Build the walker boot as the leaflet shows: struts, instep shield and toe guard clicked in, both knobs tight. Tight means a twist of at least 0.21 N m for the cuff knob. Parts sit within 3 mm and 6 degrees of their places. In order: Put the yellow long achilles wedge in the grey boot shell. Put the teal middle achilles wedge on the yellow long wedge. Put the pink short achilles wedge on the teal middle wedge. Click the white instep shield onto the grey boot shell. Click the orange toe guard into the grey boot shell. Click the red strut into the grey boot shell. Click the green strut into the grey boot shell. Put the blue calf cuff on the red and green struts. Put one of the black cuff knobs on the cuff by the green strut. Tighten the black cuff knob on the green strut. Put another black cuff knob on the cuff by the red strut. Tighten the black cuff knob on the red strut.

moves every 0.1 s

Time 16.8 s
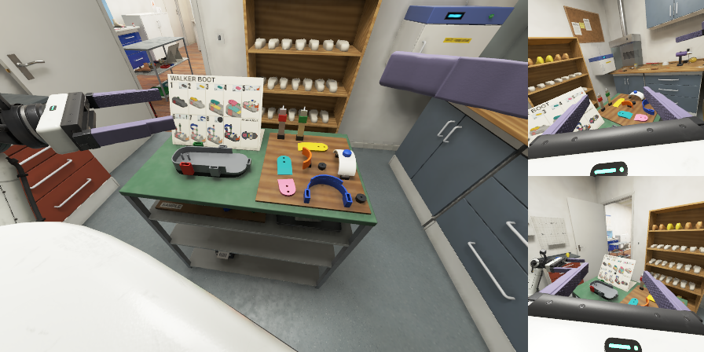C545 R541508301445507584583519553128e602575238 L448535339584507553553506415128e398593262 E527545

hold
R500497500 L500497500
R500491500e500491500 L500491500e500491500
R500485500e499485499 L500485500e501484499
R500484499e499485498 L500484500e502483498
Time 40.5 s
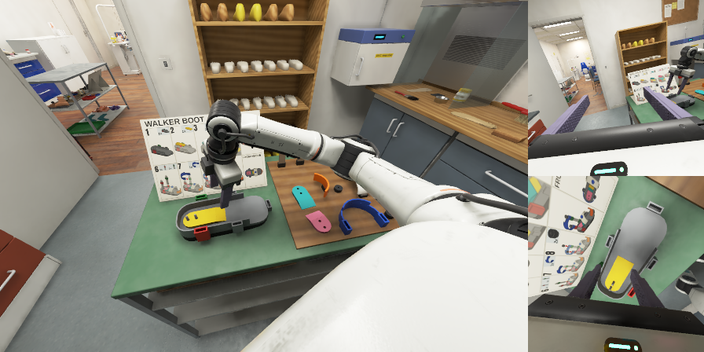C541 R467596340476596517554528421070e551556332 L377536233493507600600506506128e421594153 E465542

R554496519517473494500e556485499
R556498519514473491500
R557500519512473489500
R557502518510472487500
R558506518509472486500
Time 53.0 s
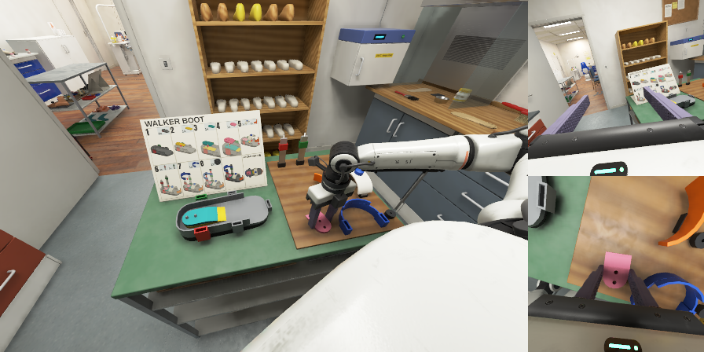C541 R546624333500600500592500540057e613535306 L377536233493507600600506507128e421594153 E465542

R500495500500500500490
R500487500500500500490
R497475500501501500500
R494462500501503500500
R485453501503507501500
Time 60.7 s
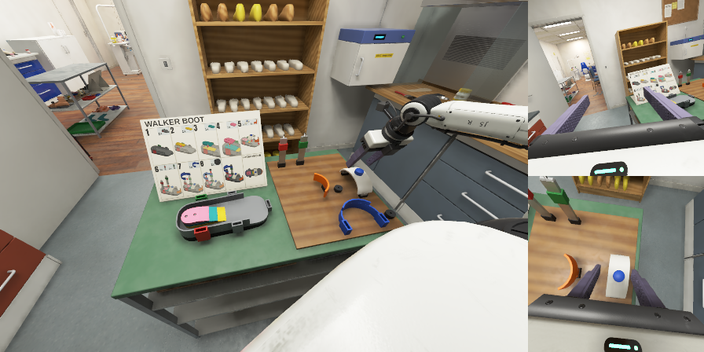C541 R590599381492592539598500519072e624523287 L377536233493507600600506507128e421594153 E465542

R507501499501499500500
R501501500
hold
hold
hold
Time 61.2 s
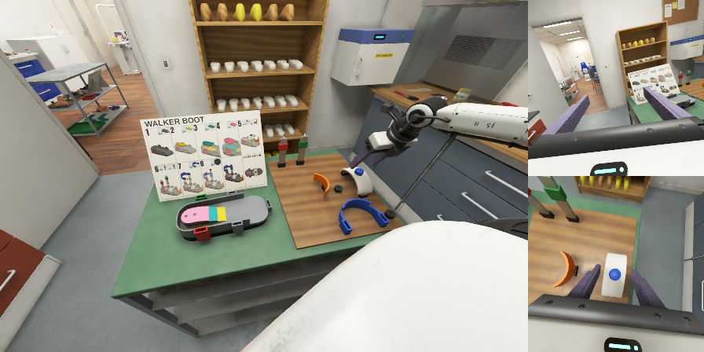C541 R592599381491591540598500520072e624522285 L377536233493507600600506507128e422594153 E465542

R500507499
R500515499
R500521499
R500524499500500499500
R500521499
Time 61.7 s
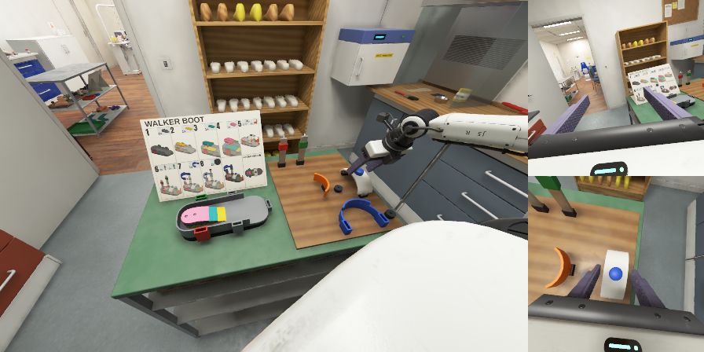C541 R591606381492591540598500520072e623523287 L377536233493507600600506507128e422594153 E465542

R500515500
R500507500
hold
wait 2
R500500500500500500460
R500500500500500500460
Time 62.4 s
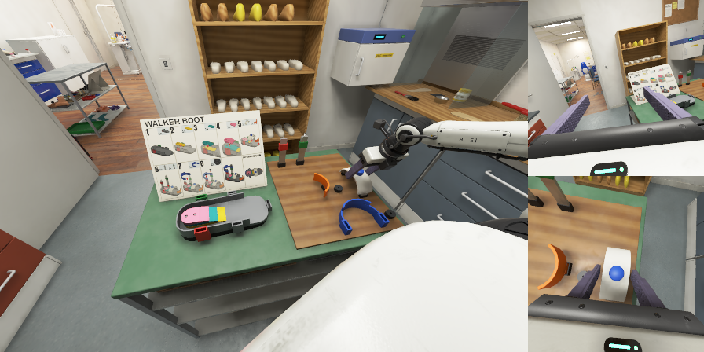C541 R591612380492591540598499520072e623523288 L377536233493507600600506507128e421594153 E465542

R500500500500500500460
hold
R500500500500500500460
R500500500500500500490
R500496500500500500490
R500488500500500500490
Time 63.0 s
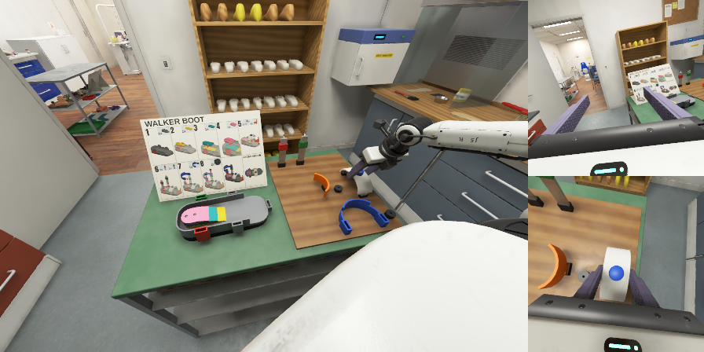C541 R591611380492591540598499520060e623523288 L377536233493507600600506507128e421594153 E465542

R498475499
R494462498500500499500
R485454495500500498500e502499494
R472451490499500497500e500501500
R460455486499500496500e497504509
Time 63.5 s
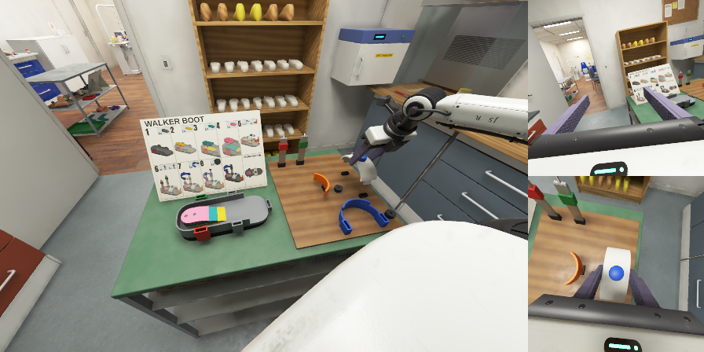C541 R585590378495591540598497520060e624522285 L377536233493507600600506507128e421594153 E465542

R449465483499500496500
R443475481
R439483480499499499500
R437490479498499501500
R435495479498498503500
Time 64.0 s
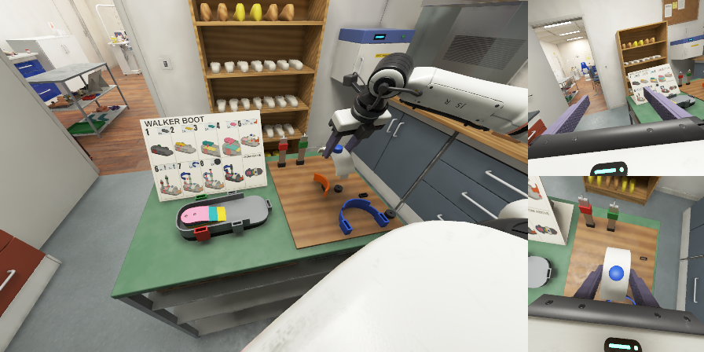C541 R558578368498592539598493521060e617528300 L377536233493507600600506507128e421594153 E465542

R435498479499498504500
R435500478498498505500
R435503479498498505500e460519538
R435507479499498505500e455517535
R435511479500498505500e452517531
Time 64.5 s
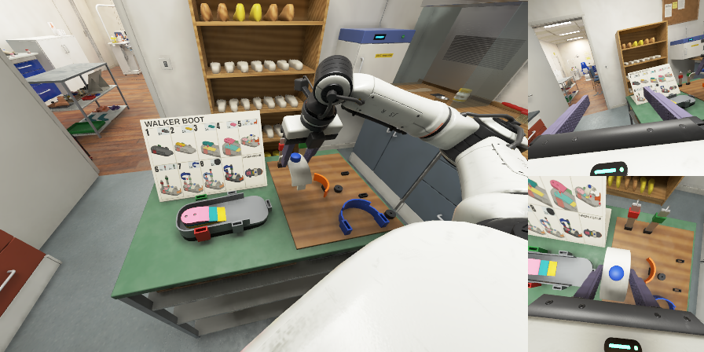C541 R519578355489593536597502524060e597540321 L377536233493507600600506507128e421594153 E465542

R437515479500498504500
R439518480
R440522481501499501500
R445523482502499499500
R452523483502499498500e451503509
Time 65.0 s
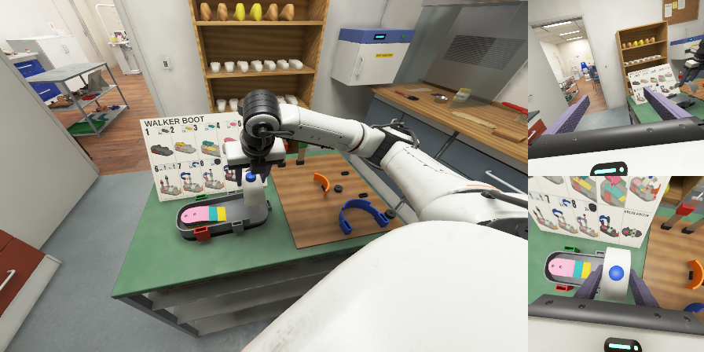C541 R489588345486592536597504526060e565550332 L377536233493507599600506507128e421594153 E465542

R463519488502500498500e461498505
R475513492502500499500
R486508495
hold
hold
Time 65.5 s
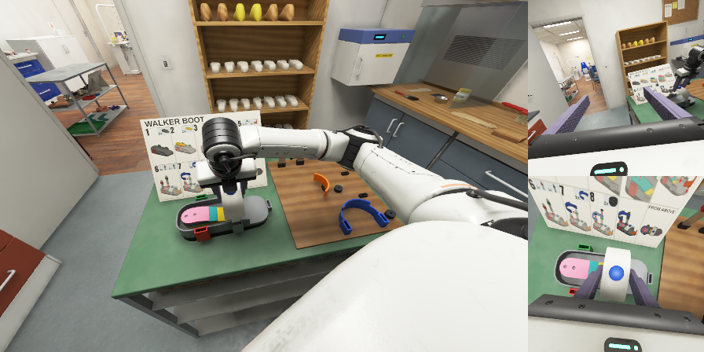C541 R474596340489591539597501526060e552551333 L377536233493507600600506507128e422594153 E465542

hold
R500500500500500499500
hold
hold
R500500500
